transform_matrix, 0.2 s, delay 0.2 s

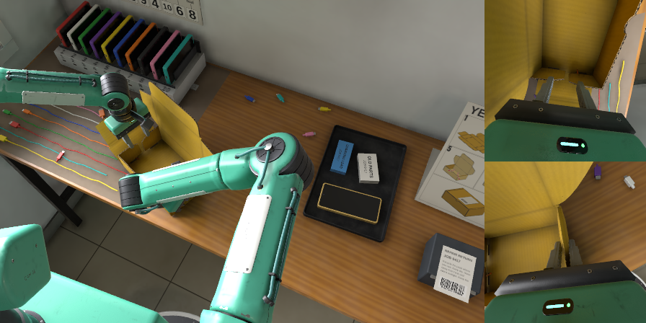R 509 34 45, 54 -27 -80, -46 -89 -2, 15. L 606 229 78, 3 -1 -100, -89 46 -3, 47. Base. Camera 94 -314 1044, 47 20 -86, 34 -94 -4
right matrix: 0.706 -0.460 0.539 0.509 -0.376 -0.888 -0.266 0.034 0.601 -0.015 -0.799 0.045; gripper: 0.015
left matrix: -0.462 -0.886 0.029 0.606 -0.887 0.462 -0.013 0.229 -0.002 -0.032 -0.999 0.078; gripper: 0.047
base: 0.000 0.000 0.000

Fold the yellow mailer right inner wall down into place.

right matrix: 0.701 -0.466 0.539 0.508 -0.374 -0.885 -0.279 0.028 0.607 -0.006 -0.795 0.047; gripper: 0.006
left matrix: -0.462 -0.887 0.023 0.604 -0.887 0.462 -0.009 0.230 -0.003 -0.025 -1.000 0.072; gripper: 0.048
